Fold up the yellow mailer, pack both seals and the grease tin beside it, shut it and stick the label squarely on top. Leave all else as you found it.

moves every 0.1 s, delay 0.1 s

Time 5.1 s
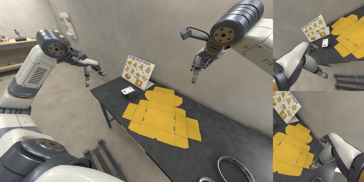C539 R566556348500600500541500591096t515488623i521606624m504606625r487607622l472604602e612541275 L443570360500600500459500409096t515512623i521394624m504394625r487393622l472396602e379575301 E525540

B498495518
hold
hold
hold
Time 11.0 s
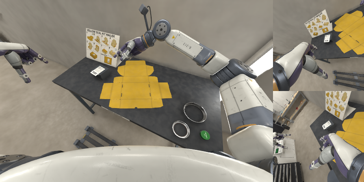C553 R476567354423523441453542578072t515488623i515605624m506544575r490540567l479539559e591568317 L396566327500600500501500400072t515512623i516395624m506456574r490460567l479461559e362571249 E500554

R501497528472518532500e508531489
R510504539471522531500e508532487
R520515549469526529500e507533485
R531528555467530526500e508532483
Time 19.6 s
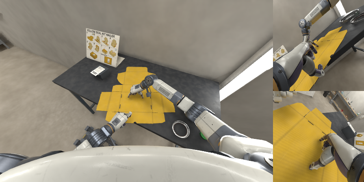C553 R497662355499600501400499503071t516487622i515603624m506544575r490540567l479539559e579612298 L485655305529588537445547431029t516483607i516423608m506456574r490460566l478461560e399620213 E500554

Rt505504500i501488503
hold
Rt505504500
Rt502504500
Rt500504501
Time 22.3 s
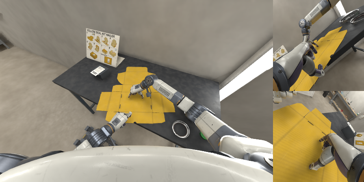C553 R498660354499600500400499503064t518491623i516596626m506544575r490540567l479539559e580612298 L485655305530588537444547432029t516483607i516423608m506456574r490460566l478461560e398620213 E500554

R526475505500503502500t499499501i501500500 L497499500
R535493506500503502500t497497501i499511498 L498499499500501500500
R528511503t497496500i499512497 L498499499500502500500
R513519502i499509497 L498499500
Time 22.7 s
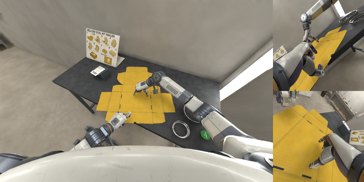C553 R509656356497600501400497507069t516489623i516601625m506544575r490540567l479539559e588611296 L484654305530588536443547433029t516483607i516423608m506456574r490460566l478461560e395618215 E500554

R502521501i500504499
R499517500
R500515499500501500500i500501500
R501516499
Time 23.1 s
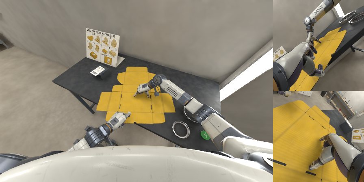C553 R510662357497600501400497507075t515485622i515606624m506544575r490540567l479539559e587612295 L484654305531588536442547433029t516483607i516423608m506456574r490460566l478461560e395618216 E500554

R502516499t500503501
hold
Rt501505502
Rt501506502
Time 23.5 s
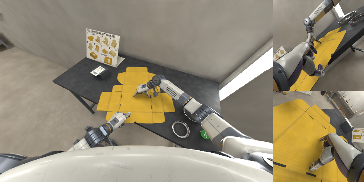C553 R510662357498600501400498508076t514484622i515606624m506544575r490540567l479539559e586612296 L484654305531588536442547433029t516483607i516423608m506456574r490460566l478461560e395618216 E500554

Rt501507502
Rt501508503
L501501503
Rt502508503 L501501504
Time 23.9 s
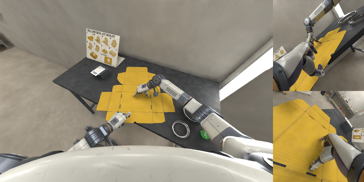C553 R510662357498600501400498508075t514485622i515606624m506544575r490540567l479539559e586612296 L484654305531588536442547433029t516483607i516423608m506456574r490460566l478461560e395618216 E500554

Rt502509503
hold
Rt502509503
Rt502510503i500499500
R503516499 L500509502
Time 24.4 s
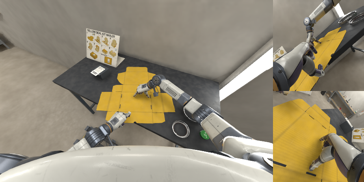C553 R510662357499600501400499508075t515486622i515607623m506544575r490540567l479539559e586612296 L484654305531588536442547433029t516483607i516423608m506456574r490460566l478461560e395618217 E500554

R503519500t502510503i500498501 L501524502
R503520499 L501533505
R504520499t502507503 L501531509
Rt502505502 L500522516
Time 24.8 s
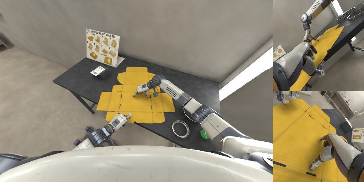C553 R510662358498600501400498508075t515486621i515607623m506544575r490540567l479539559e586612296 L484665307531588536442547433029t516483607i516423608m506456574r490460566l478461560e397620218 E500554

Rt501502501i500497501 L501511524
Rt501500500 L501498523
Rt501499500 L500487514
L500477508
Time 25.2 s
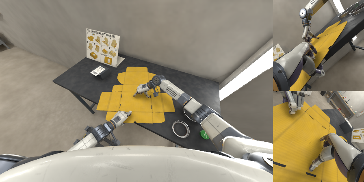C553 R510662358497600502400497507076t515484620i515606624m506544575r490540567l479539559e586612296 L484665313531588536442547433030t517484607i516423608m506456574r490460566l478461560e397622224 E500554

L501469510
L501466518499501501500
L502467526497501503500t498498499
Ri501498501 L502472533496500503500
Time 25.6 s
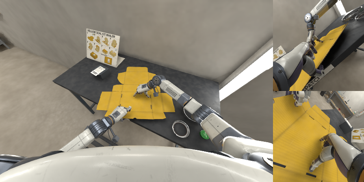C553 R509662358497600502400497508076t515484620i514605624m506544575r490540567l479539559e586613296 L484654317530589535442546433031t518485608i516423608m506456574r490460566l478461560e395621228 E500554

Ri502499500 L502479539497500503500t497497499
L502488543497501503500t497497498
L502497546497501503500
L502507544496500503500
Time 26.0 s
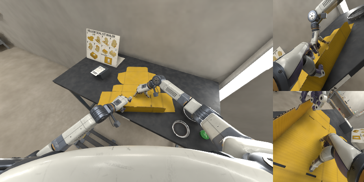C553 R509662358497600502400497508076t515483620i515604624m506544575r490540567l479539559e586613296 L485647334526592530440540431029t517484607i516423608m506456574r490460566l478461560e395622250 E500554

L502517540497500503500t497498499
Ri502501500 L501522533497500503500
L501523524
R504520498498499500500t501501501i503502500 L500524518
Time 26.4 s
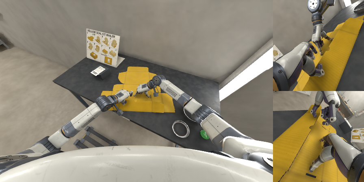C553 R510662358497600502400497508076t514483620i513604624m506544575r490540567l479539559e586613296 L485652345523593527439536429027t516482606i516423608m506456574r490460566l478461560e398623260 E500554

L500525515499500501500t497501500
Ri505500500 L500514511t497503501
L500494509500500500500t497504502
Rt505503502i506499501 L495480503501500498500t497505502
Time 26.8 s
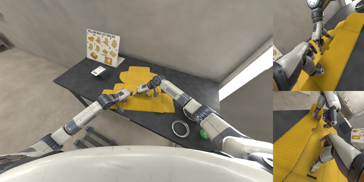C553 R510663359497600503400497508080t512481619i513607623m506544575r490540567l479539559e586613297 L485653348522594526438534429026t516480605i516423608m506456574r490460566l478461560e399623263 E500554

Rt505503502 L485473491502500498500t497503501
Ri504498501 L476477477
L471484470501499499500
Ri503497501 L469490469t500501500
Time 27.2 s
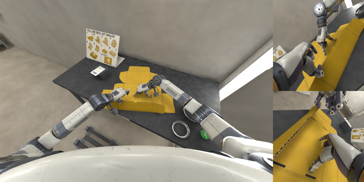C553 R510662358497600502400497508080t514480619i516607623m506544575r490540567l479539559e586612296 L476642339524593529440537429030t514484607i516423608m506456574r490460566l478461560e389617254 E500554

Ri503496502 L469493469500499499500
Ri503494502 L468492469499499500500t502499500
Ri503492503 L468492468499499500500
Ri503491503 L476494476
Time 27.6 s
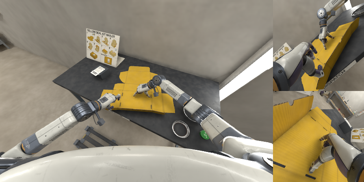C553 R510662358497600502400496508080t515480619i516606623m506544575r490540567l479539559e586613296 L462638324524593529441538428029t515484607i516423608m506456574r490460566l478461560e375602239 E500554

Ri502490503 L489498490
Ri502489503
Ri503488503
Ri502487504
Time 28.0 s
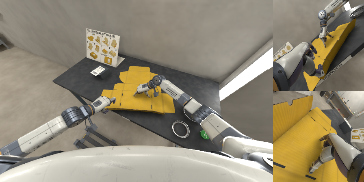C553 R509662358496600502400496508081t514479618i516605624m506544575r490540567l479539559e586613296 L460637321524593529441538428029t516484607i516423608m506456574r490460566l478461560e372597236 E500554

Ri502486504
Rt502505502
hold
L501502503500499500500
